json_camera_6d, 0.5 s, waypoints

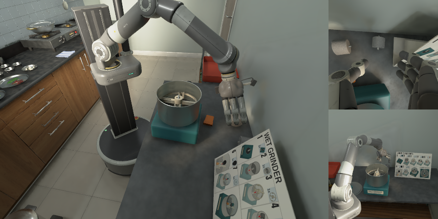R 328 26 758, 28 90 34, -27 42 -87, 79, tips 0 -52 176, 30 50 178, 0 50 178, -30 50 178. Base. Camera 727, -3 -75 -66
{"arm": {"position": [0.328, 0.026, 0.758], "rotation": [0.922, -0.155, -0.355, -0.265, 0.416, -0.870], "gripper": 0.079, "thumb": [0.000, -0.052, 0.176], "index": [0.030, 0.050, 0.178], "middle": [0.000, 0.050, 0.178], "ring": [-0.030, 0.050, 0.178]}, "base": [0.000, 0.000, 0.000]}

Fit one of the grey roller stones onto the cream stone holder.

{"arm": {"position": [0.406, 0.113, 0.786], "rotation": [0.904, -0.219, -0.367, -0.280, 0.345, -0.896], "gripper": 0.079, "thumb": [0.000, -0.053, 0.176], "index": [0.030, 0.050, 0.178], "middle": [0.000, 0.050, 0.178], "ring": [-0.030, 0.050, 0.178]}, "base": [0.000, 0.000, 0.000]}
